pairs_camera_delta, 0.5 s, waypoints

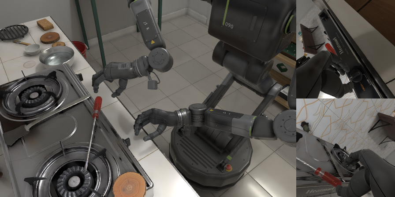R -147 -25 778, -50 61 61, -87 -34 -37, 48, tips 15 15 124, 24 78 125, 6 78 125, -10 40 66, -22 39 60. L -21 128 795, -66 54 -53, 75 46 -46, 26, tips 15 -27 124, 21 -67 126, 4 -67 125, -12 -68 122, -28 -70 109. Base. Camera 683, -1 -70 -72

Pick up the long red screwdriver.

R: position x=-14 y=+20 z=+19 thumb thumb_x=+0 thumb_y=+0 thumb_z=+0 index index_x=+0 index_y=-1 index_z=+0 middle middle_x=+0 middle_y=+0 middle_z=+0 ring ring_x=+0 ring_y=+0 ring_z=+1 little little_x=+0 little_y=+0 little_z=-1 | L: position x=-19 y=+9 z=-9 rotation rx=+0.2 ry=+0.0 rz=-0.1 grip=+1 thumb thumb_x=+0 thumb_y=-1 thumb_z=+0 index index_x=+0 index_y=+0 index_z=+0 middle middle_x=+0 middle_y=+0 middle_z=+0 ring ring_x=+0 ring_y=+0 ring_z=+0 little little_x=+0 little_y=+0 little_z=+0 | base forward=+0 left=+0 turn_left=+0.0
